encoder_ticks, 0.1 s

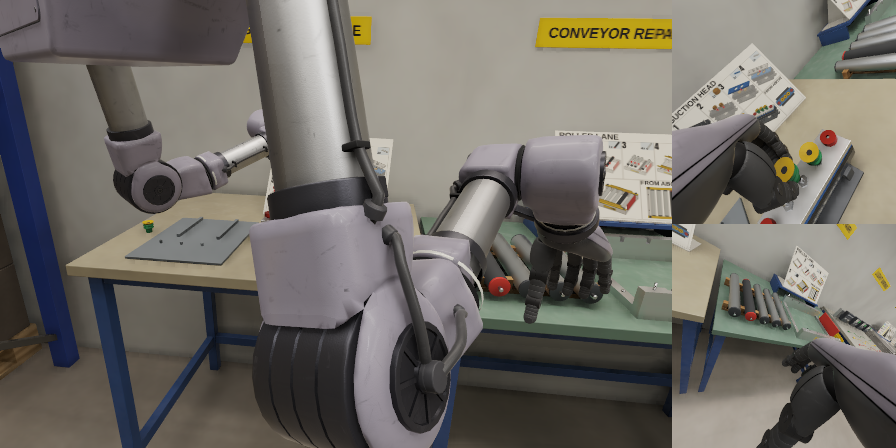R joints -15 22 125 14 -71 13, 400 -340 166, 0 0 -100, 100 0 0, 96, tips 15 -12 123, 26 105 124, 5 106 125, -16 106 122, -40 102 103. L joints 5 5 102 -5 -72 17, 505 327 144, 0 0 -100, -96 -27 1, 22, tips 15 -27 124, 22 -64 126, 5 -63 125, -12 -43 56, -28 -41 51. Torso joints 633. Base. Camera -162 -480 444, 67 66 -33, 71 -70 2
1876,2296,3467,2210,1241,2193,96,15,-12,123,26,105,124,5,106,125,-16,106,122,-40,102,103,2104,2109,3213,1993,1228,2243,22,15,-27,124,22,-64,126,5,-63,125,-12,-43,56,-28,-41,51,633,0,0,2048

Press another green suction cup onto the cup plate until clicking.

1876,2297,3467,2211,1242,2193,96,15,-12,123,26,105,124,5,106,125,-16,106,122,-40,102,103,2103,2110,3210,1996,1234,2240,7,19,-54,114,20,-47,119,5,-52,120,-12,-43,56,-28,-40,51,633,0,0,2048
